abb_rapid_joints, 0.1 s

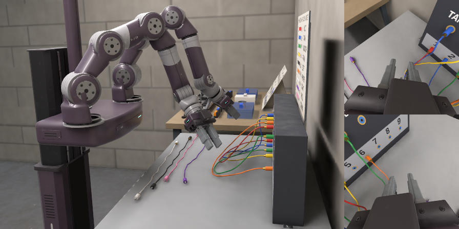R joints -45 36 21 102 104 -47 -30, 451 -25 141, 55 -44 -70, -61 -79 1, 29. L joints 6 21 31 112 57 -34 -32, 482 338 168, 48 52 -70, 62 -77 -14, 29. Torso joints 780. Base. Camera 641 -1209 510, -26 94 -21, 96 26 -3
T_ROB_R: MoveAbsJ [-44.6,35.7,21.2,102.3,103.6,-46.5,-29.9], vmax, fine, tool0;
T_ROB_R: g_MoveTo 29.2;
T_ROB_L: MoveAbsJ [5.9,20.7,30.7,111.5,57.1,-34.0,-31.9], vmax, fine, tool0;
T_ROB_L: g_MoveTo 29.0;
Set_torso [780.5];
Set_base [0.0,0.0,0.0];

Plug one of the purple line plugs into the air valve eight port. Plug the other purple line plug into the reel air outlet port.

T_ROB_R: MoveAbsJ [-47.0,38.8,20.4,100.2,111.8,-49.8,-28.3], vmax, fine, tool0;
T_ROB_L: MoveAbsJ [10.1,22.3,32.5,110.6,58.7,-36.0,-27.2], vmax, fine, tool0;
Set_base [-0.1,0.0,0.0];
